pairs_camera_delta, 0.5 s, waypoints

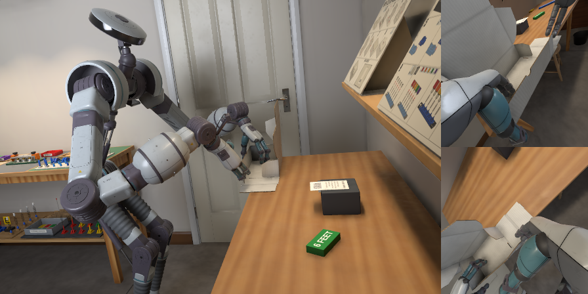R 67 43 1430, 28 5 96, 47 86 -18, 119, tips 21 -14 152, 30 130 153, 5 130 155. L 158 55 1725, 4 97 22, -68 -13 72, 99, tips 21 2 153, 30 -118 155, 6 -119 154. Base. Camera 495, -13 -96 -23

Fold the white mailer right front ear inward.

R: position x=-53 y=+13 z=+41 rotation rx=-0.3 ry=-1.3 rz=-2.3 thumb thumb_x=+0 thumb_y=+0 thumb_z=+0 index index_x=+0 index_y=+0 index_z=+0 middle middle_x=+0 middle_y=-1 middle_z=+0 | L: position x=+2 y=+13 z=+4 rotation rx=+1.6 ry=-0.8 rz=+2.9 grip=+7 thumb thumb_x=+0 thumb_y=+0 thumb_z=+0 index index_x=+0 index_y=+0 index_z=+0 middle middle_x=-1 middle_y=-14 middle_z=+1 | base forward=+0 left=+0 turn_left=+0.0
